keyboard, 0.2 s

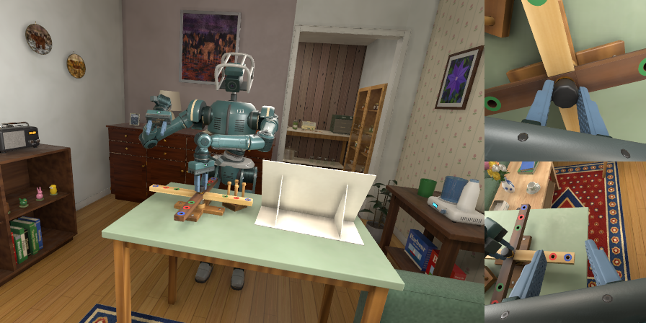R -382 172 1102, 7 64 -76, -100 0 -9, 52. L -147 379 993, 1 100 0, -61 0 -79, 31. Base. Camera 1264, 2 24 97, 100 -9 0

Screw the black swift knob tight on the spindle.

L> r1 e23 x30
